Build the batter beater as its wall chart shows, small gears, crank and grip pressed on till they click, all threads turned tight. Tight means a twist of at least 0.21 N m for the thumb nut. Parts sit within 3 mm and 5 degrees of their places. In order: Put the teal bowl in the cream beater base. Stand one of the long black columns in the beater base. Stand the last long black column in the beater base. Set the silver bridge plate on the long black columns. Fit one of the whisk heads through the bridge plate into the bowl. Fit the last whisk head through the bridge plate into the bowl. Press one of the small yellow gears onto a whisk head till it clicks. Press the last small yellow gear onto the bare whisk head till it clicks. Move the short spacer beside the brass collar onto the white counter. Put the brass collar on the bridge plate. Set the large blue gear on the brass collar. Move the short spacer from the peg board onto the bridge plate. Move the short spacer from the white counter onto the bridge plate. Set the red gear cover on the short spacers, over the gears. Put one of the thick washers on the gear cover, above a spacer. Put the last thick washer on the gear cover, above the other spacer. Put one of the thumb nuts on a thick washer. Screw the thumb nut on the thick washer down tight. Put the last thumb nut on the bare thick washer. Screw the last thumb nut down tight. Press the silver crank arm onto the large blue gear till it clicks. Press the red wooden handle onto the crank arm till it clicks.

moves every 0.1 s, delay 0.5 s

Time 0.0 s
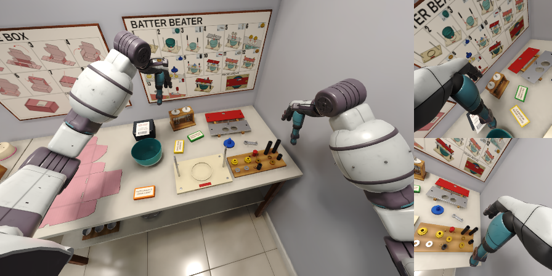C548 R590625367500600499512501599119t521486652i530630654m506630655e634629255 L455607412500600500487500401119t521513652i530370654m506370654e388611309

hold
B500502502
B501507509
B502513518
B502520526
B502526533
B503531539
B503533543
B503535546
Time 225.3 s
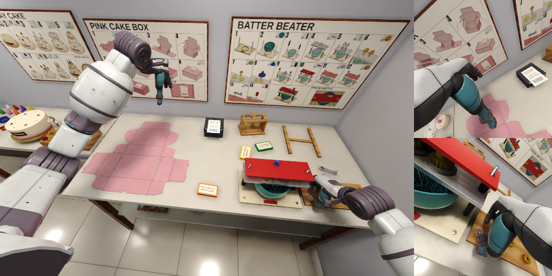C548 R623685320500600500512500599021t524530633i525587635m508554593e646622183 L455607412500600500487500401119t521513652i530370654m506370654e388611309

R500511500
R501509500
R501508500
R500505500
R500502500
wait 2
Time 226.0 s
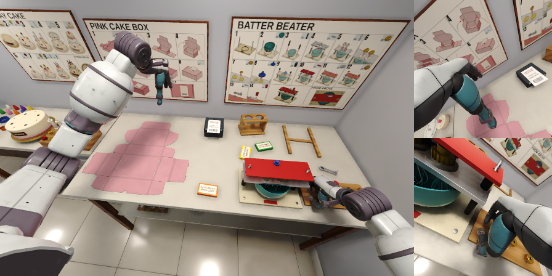C548 R622689320500600500512500599021t524530633i525587635m508554593e644624183 L455607412500600500487500401119t521513652i530370654m506370654e388611309

hold
Rt500503500i500497500
Rt500505500i500495500
hold
Ri500495500
Ri500495500
Rt500501500i501495500
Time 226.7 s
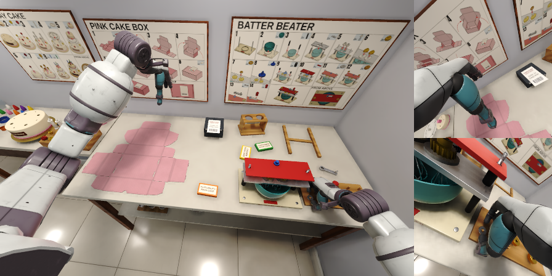C548 R623691320500600500512500599021t524530633i525587635m508554593e644624183 L455607412500600500487500401119t521513652i530370654m506370654e388611309

Rt500502500i501495500
Rt500503500i500495500
Rt500504500i500495500
Rt500499500i500499500
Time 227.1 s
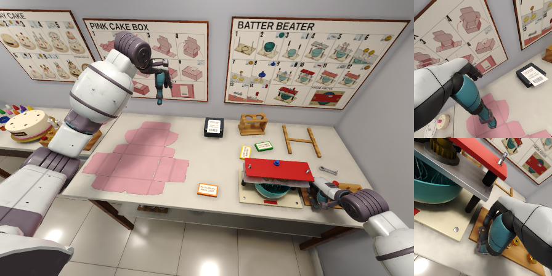C548 R623691320500600500512500599013t524534633i526581635m508554593e644624183 L455607412500600500487500401119t521513652i530370654m506370654e388611309

R500501500t500501499i500498499m500500498
Rt501503498i501497498m500499496
hold
Rt501505499i501496499m500500496
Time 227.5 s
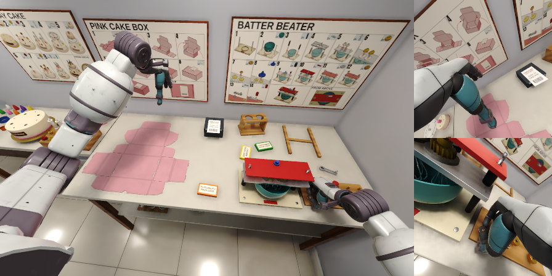C548 R623691320500600500512500599008t524536634i526575636m508554593e644624183 L455607412500600500487500401119t521513652i530370654m506370654e388611309

Rt500504499m500500496
Rm500500496
Rm500500496
R500499500
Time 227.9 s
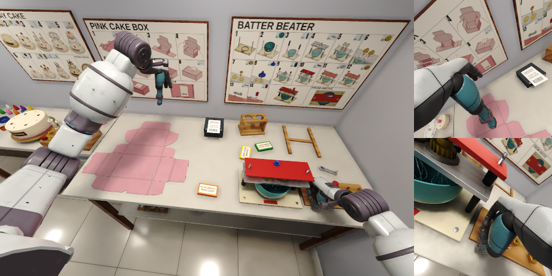C548 R623691320500600500512500599008t524536633i527575635m508554591e644625183 L455607412500600500487500401119t521513652i530370654m506370654e388611309

R500495500m500500497
R500492500m500501497
R500490500
R500488500500499500500
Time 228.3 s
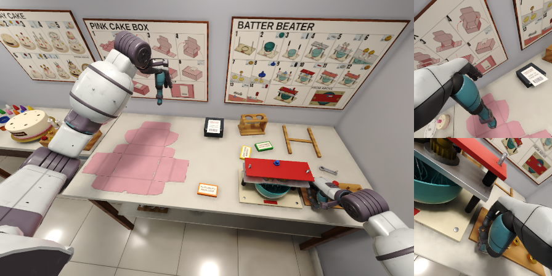C548 R623691320500600500512500599008t524536634i527575636m508554586e644625183 L455607412500600500487500401119t521513652i530370654m506370654e388611309

R500483500
R500475500
R500465500
R500457501
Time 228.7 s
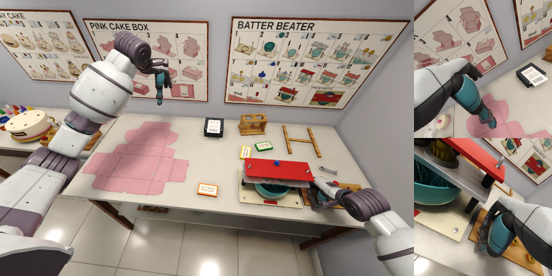C548 R623688320500600500512500599008t524536634i527575636m508555582e645623183 L455607412500600500487500401119t521513652i530370654m506370654e388611309

R499454500
R499455500
R500455500500500501500
R499455501
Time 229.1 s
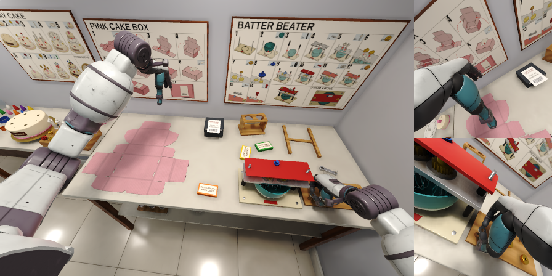C548 R623680320500600500511500599009t524536634i527575636m508555581e648619183 L455607412500600500487500401119t521513652i530370654m506370654e388611309

R497455501500499500500
R490457502499495500500
R481462504499490500500
R473471507499486500500
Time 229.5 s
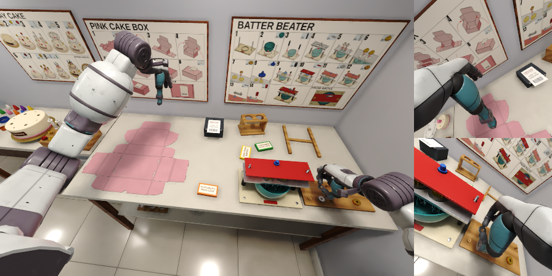C548 R623661320500600500511500599009t524536634i527575636m508555581e654611184 L455607412500600500487500401119t521513652i530370654m506370654e388611309

R467482509500484500500
R464492510500482501500
R462499510500481501500
R462502510500481501500
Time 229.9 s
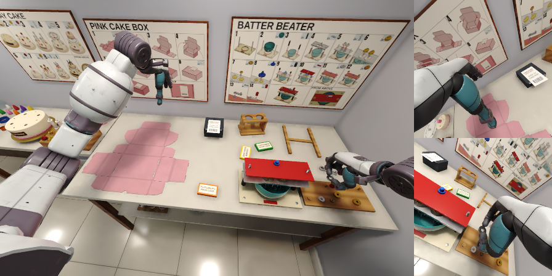C548 R620642321500600500506500600009t524536634i527575636m508555581e660602190 L455607412500600500487500401119t521513652i530370654m506370654e388611309

R462503510500481501500
R462503510500481501500
R462503510500481501500
R462503510500481501500
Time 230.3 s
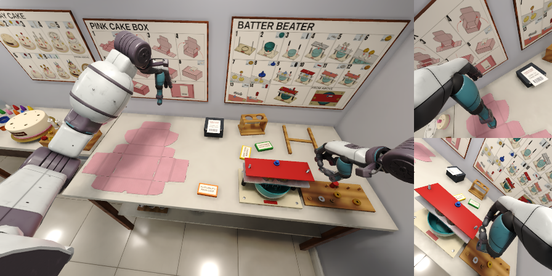C548 R606635324501600500482500598009t524536634i527575636m508555581e665595200 L455607412500600500488500401119t521513652i530370654m506370654e388611309

R462503510500481501500
R462503510500481501500
R463503509499481501500e481526536
R463502509500482500500
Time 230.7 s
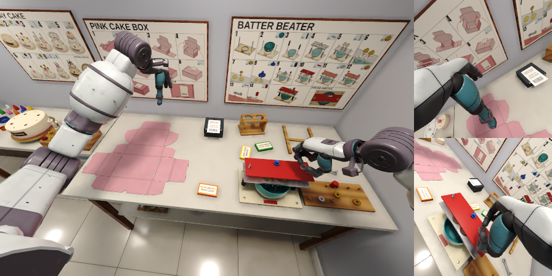C548 R590636328501600500456500590009t524536634i527575636m508555581e663601214 L455607412500600500488500401119t521513652i530370654m506370654e388611309

R462503510500482500500
R462501510500481501500
R463502509499481501500
R467505508500484500500
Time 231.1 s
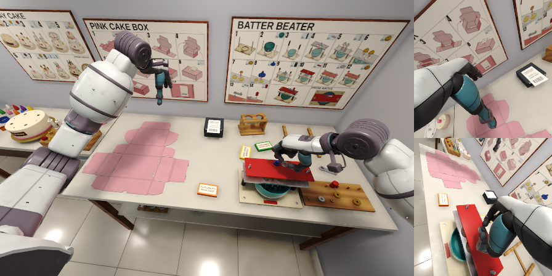C548 R574638333500600500433500574009t524536634i527575636m508555581e656612228 L455607412500600500488500401119t521513652i530370654m506370654e388611309

R472508507500487500500
R481512504500490500500
R490514502
R497514501500498501500
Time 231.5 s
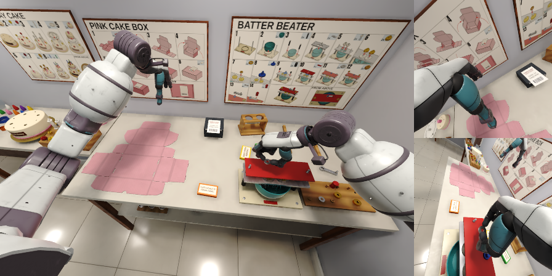C548 R558638336500600500415500553009t524536634i527575636m508555581e648619244 L455607412500600500488500401119t521513652i530370654m506370654e388611309

R499511500
R500506500
hold
hold
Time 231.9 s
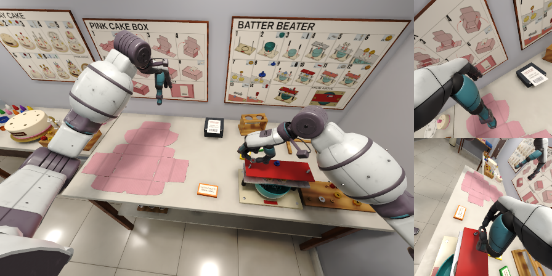C548 R548642339501600500407501537009t524536634i527575636m508555581e642623251 L455607412500600500487500401119t521513652i530370654m506370654e388611309

hold
hold
hold
hold
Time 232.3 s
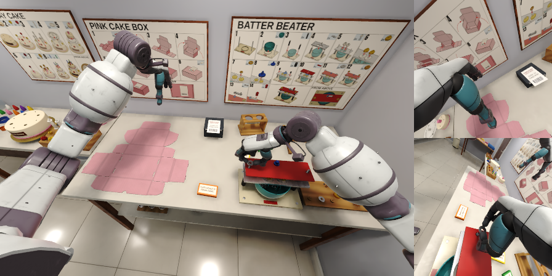C548 R547646339500600500407500536009t524536634i527575636m508555581e641624250 L455607412500600500487500401119t521513652i530370654m506370654e388611309

hold
R501504499
R502507499
R501508499
R501507500
R500507500
R500506500
hold
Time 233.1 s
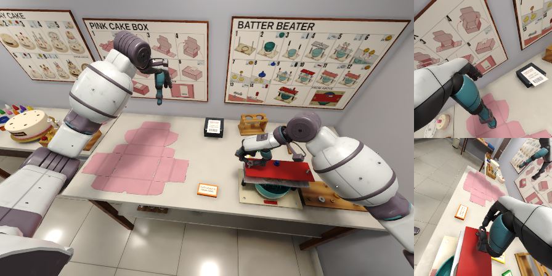C548 R548647339500600500407500536009t524536634i527575636m508555581e641624249 L455607412500600500487500401119t521513652i530370654m506370654e388611309

hold
hold
R500504500
R500507500
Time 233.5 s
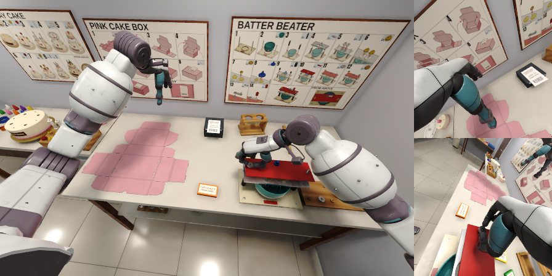C548 R548650339500600500407500536009t524536634i527575636m508555581e641625248 L455607412500600500487500401119t521513652i530370654m506370654e388611309

R500507500500500499500
R500505500t500503499i500497498
Rt500501500i500499500
Rt500499500i500501500
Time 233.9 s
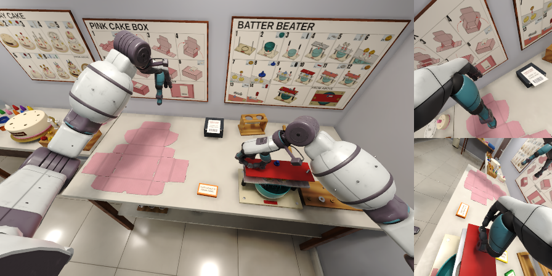C548 R548651339500600500407500536009t524536634i527575636m508555581e641625248 L455607412500600500487500401119t521513652i530370654m506370654e388611309

hold
Rt500499500i500502500
Rt500498500i500502500
Rt500496500i500504500
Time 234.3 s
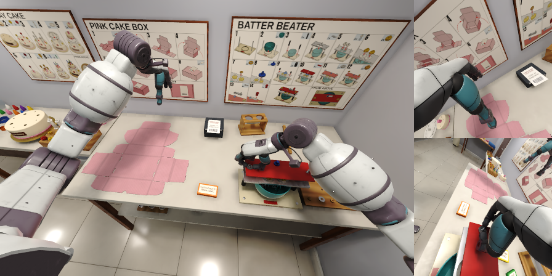C548 R548653339500600500407500536009t524536634i527575636m508555581e641626248 L455607412500600500487500401119t521513652i530370654m506370654e388611309

Rt500494500i499508500m500499503
Rt500494500i499509500m500500507
Rt500498500m500500508
Rt500501499m500500507
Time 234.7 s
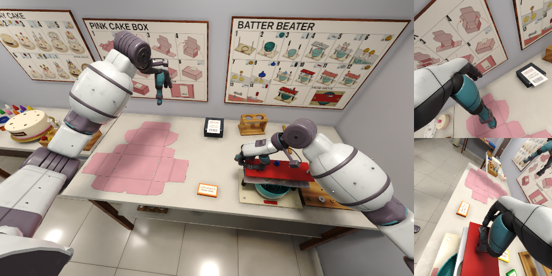C548 R548653339500600500407501536011t524534634i527576636m508555581e641626248 L455607412500600500487500401119t521513652i530370654m506370654e388611309

Rm500500505
Rt500501500
Ri499500499
hold
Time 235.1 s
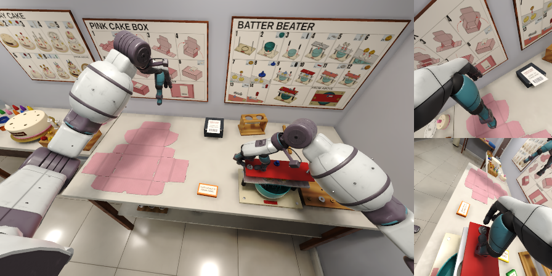C548 R548653339500600500407501536021t524528634i526586636m508554587e641626248 L455607412500600500487500401119t521513652i530370654m506370654e388611309

hold
R500491500
R500482500
R502473500
R506471499500499500500
R515472497500497500500
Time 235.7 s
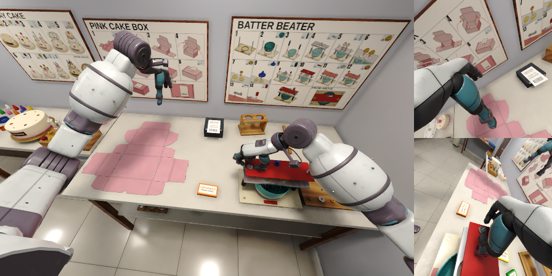C548 R548653339500600500407501536020t524530633i525586635m508554592e641626248 L455607412500600500487500401119t521513652i530370654m506370654e388611309

R525477494500495500500
R538487491499492500500e519483483
R548497489499490500500
R553503488499489500500
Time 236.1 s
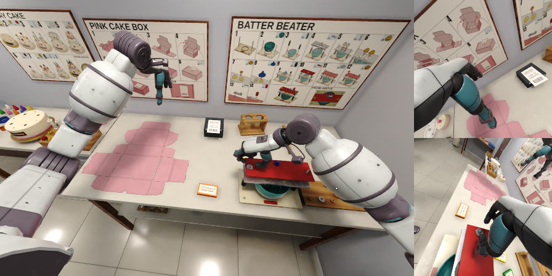C548 R548645339500600500407500536020t524530634i525586635m508554592e643622250 L455607412500600500487500401119t521513652i530370654m506370654e388611309

R554505487499489500500
R554505488499489500500
R554505488499488500500
R553505488499488499500
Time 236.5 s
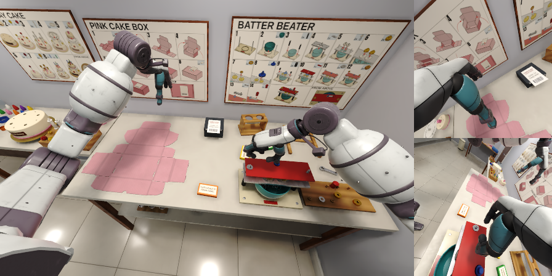C548 R561637336501600500404500527020t524530634i525586635m508554592e651615244 L455607412500600500487500401119t521513652i530370654m506370654e388611309

R554506488499489499500
R554505488499489499500
R554506488499489499500
R553507488499489499500
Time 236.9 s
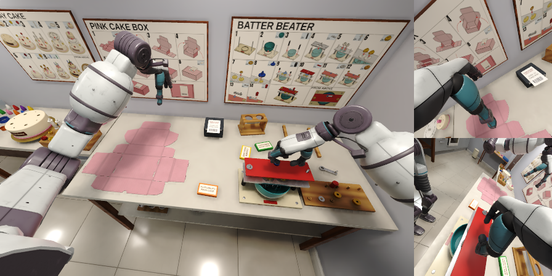C548 R583639331500600501401500511020t524530634i525586635m508554592e659606233 L455607412500600500487500401119t521513652i530370654m506370654e388611309

R552510488499489499500
R547516490499490499500
R540525491499491499500
R528533494499494499500
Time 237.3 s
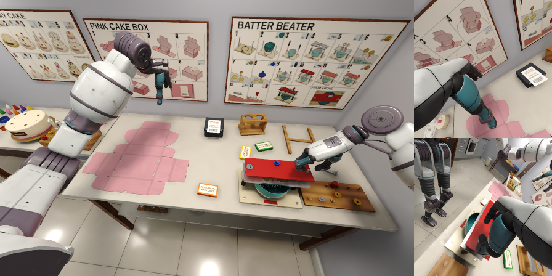C548 R606641325500600500400500495020t524530634i525586635m508554592e664597225 L455607412500600500487500401119t521513652i530370654m506370654e388611309

R518537496500496499500
R508540498
R503541499
R501541500
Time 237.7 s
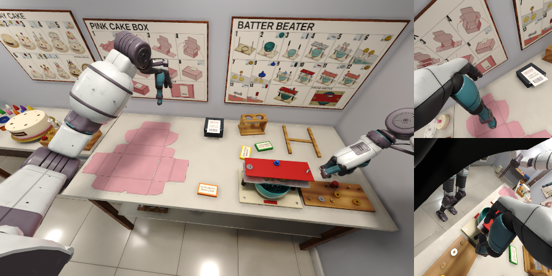C548 R626646321499600500402499480020t524530634i525586635m508554592e666594222 L455607412500600500487500401119t521513652i530370654m506370654e388611309

R501539500
R500536500
R500532500
R499525500
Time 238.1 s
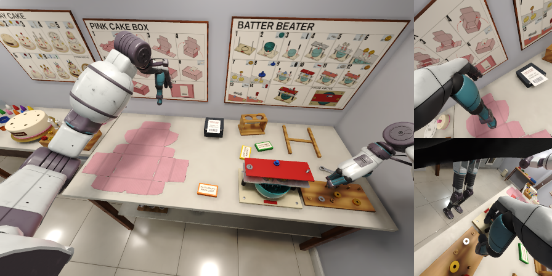C548 R633661319499600500403499475020t524530634i525586635m508554592e664599221 L455607412500600500487500401119t521513652i530370654m506370654e388611309

R500518500
R500512500
R500508500
R500504500
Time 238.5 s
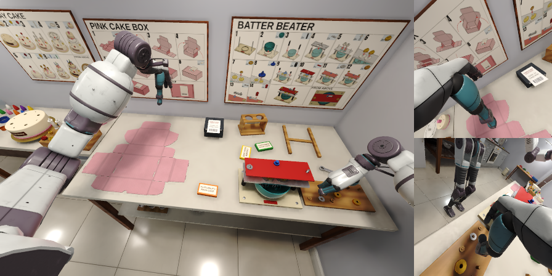C548 R633677319500600500403500475020t524530634i525586635m508554592e660606222 L455607412500600500487500401119t521513652i530370654m506370654e388611309

hold
hold
hold
hold
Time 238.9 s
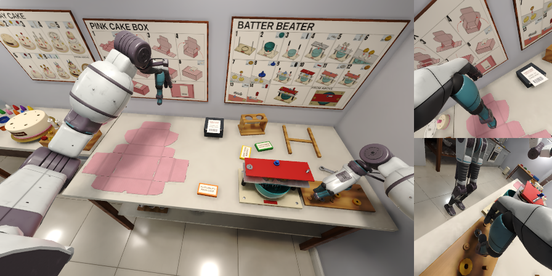C548 R633685319500600500403500475020t524530634i525586635m508554592e659609223 L455607412500600500487500401119t521513652i530370654m506370654e388611309

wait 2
R500505499
R500509499
R500511499499500500500
R501510500
R500508500
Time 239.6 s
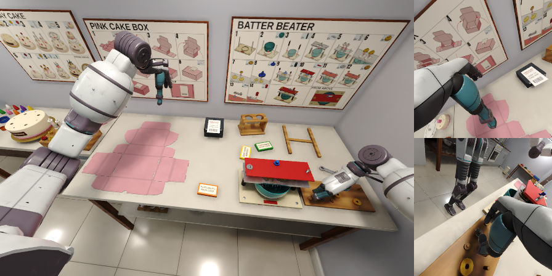C548 R633685319500600500403500475020t524530634i525586635m508554592e659609223 L455607412500600500487500401119t521513652i530370654m506370654e388611309

R500506500
hold
R500501500
hold
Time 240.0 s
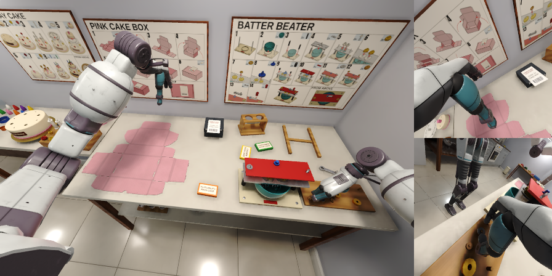C548 R633689319500600499403500475020t524530634i525586635m508554592e658610223 L455607412500600500487500401119t521513652i530370654m506370654e388611309

hold
Rt500504500i500497500
Rt500505500i500495501
hold
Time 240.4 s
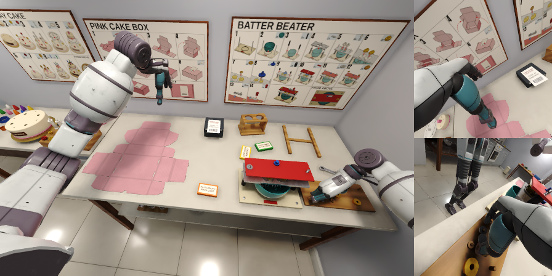C548 R633691319500600499403500475020t524530634i525586635m508554592e657611224 L455607412500600500487500401119t521513652i530370654m506370654e388611309

Ri501495500
Ri501494500
Rt500501500i501494500
Rt500502500i500495500
Rt500503500i500494500
Rt500504500i501494500
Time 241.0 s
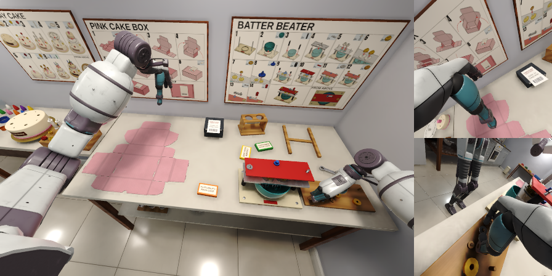C548 R633691319500600499403500475013t524534634i526582636m508554592e657611223 L455607412500600500487500401119t521513652i530370654m506370654e388611309

Rt500500499i500498499
Rt501503498i501497497m500500498
Rm500499496
Rt501505498i501495498
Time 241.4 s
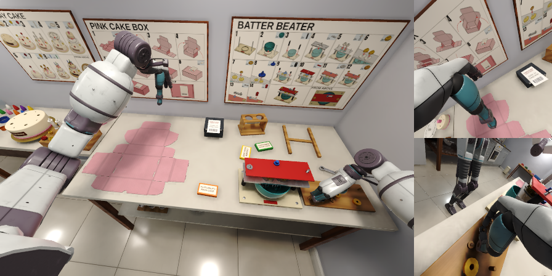C548 R633691319500600499403500475008t524536634i526575636m508554592e657611223 L455607412500600500487500401119t521513652i530370654m506370654e388611309

Rt500505498m500500496
Rm500500496
Rm500500496
Rm500500496
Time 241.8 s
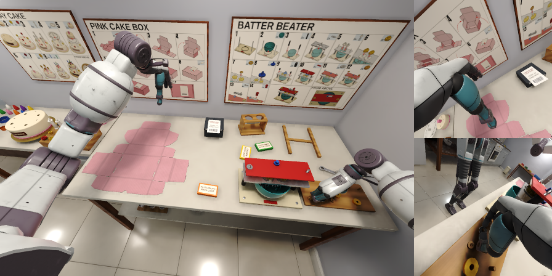C548 R633691319500600499403500475008t524536634i527574636m508554591e657611223 L455607412500600500487500401119t521513652i530370654m506370654e388611309

R500498500
R500494500m500501497
R500491500
R500491500
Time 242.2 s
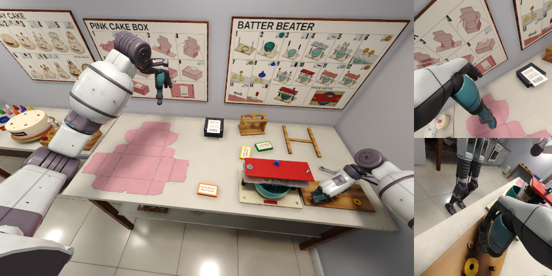C548 R633691319500600499403500475008t524536634i527574636m508554586e657611224 L455607412500600500487500401119t521513652i530370654m506370654e388611309

R500487500
R500481500
R500471500
R499461500
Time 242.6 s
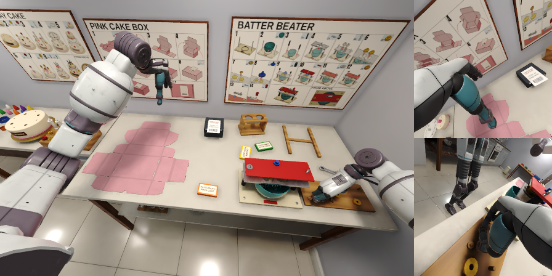C548 R633689319500600500403500475008t524536634i527574636m509555582e658610223 L455607412500600500487500401119t521513652i530370654m506370654e388611309

R498455501e511479498
R496454502500501501500e511479499
R491455504500504501500
R484455508500506501500
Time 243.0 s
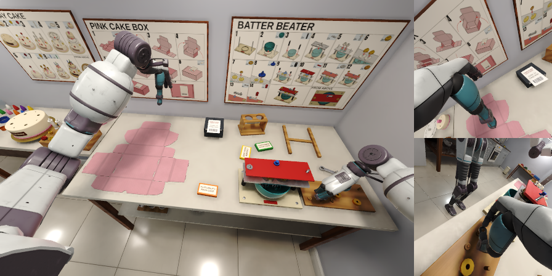C548 R633683319500600500403500475008t524536634i527574636m509555581e660607222 L455607412500600500487500401119t521513652i530370654m506370654e388611309

R476455512500509501500
R468459516499512501500
R462463518499514501500
R459465520500515501500
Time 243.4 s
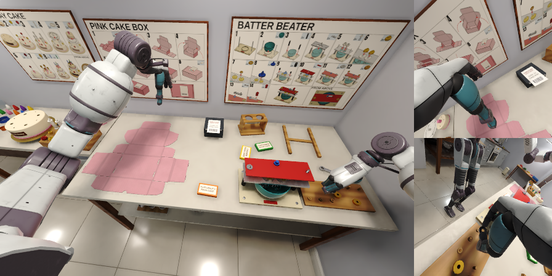C548 R632664319500600500403500476008t524536634i527574636m509555581e664598221 L455607412500600500487500401119t521513652i530370654m506370654e388611309

R464477519501514501500
R472499515501512501500
R482515509500508501500
R492520504
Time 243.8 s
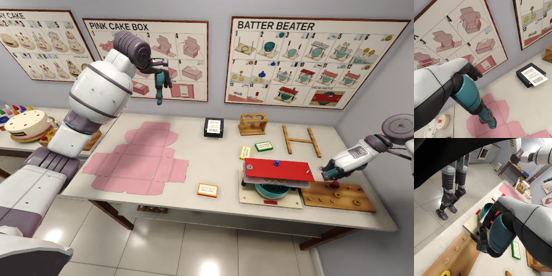C548 R621645325500600499400500491008t524536634i527574636m509555581e665596224 L455607412500600500487500401119t521513652i530370654m506370654e388611309

R498517501
R500513499
R500507500501500500500
R500503500
